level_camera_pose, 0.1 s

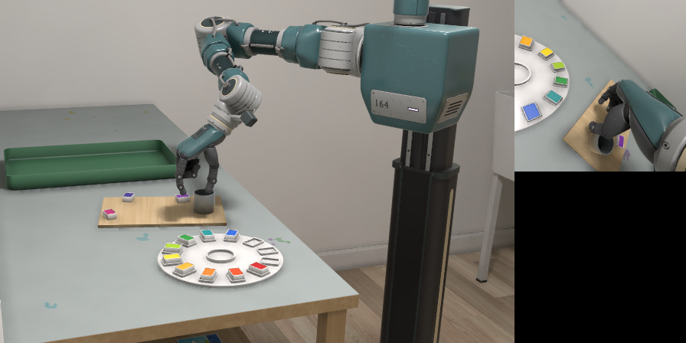R -118 513 1508, 0 100 0, -93 0 -37, 26, tips 15 18 125, 16 76 126, 6 43 74, -10 40 66, -21 39 60. Base. Camera 601, 1 30 95, 100 -3 0
R471628627500600500407500463026t500500500i500500500m500500500r500500500l500500500 B500500500

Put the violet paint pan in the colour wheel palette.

R466628640500600501408500461027
